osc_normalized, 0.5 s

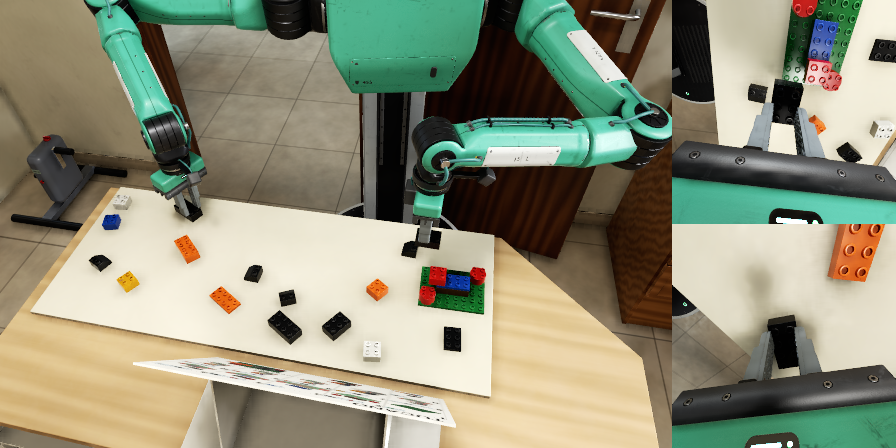R 353 -493 42, 1 0 -100, 79 -62 1, 25. L 518 29 133, 0 -1 -100, 98 -22 0, 25. Base. Camera 1188 -89 877, -68 -5 -73, -3 100 -5

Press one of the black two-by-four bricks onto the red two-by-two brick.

[0.000, 0.000, 0.000, 0.000, 0.000, 0.000, 1.00, 0.314, 0.364, -0.192, 0.007, 0.012, 0.075, 1.00, 0.000, 0.000, 0.000]
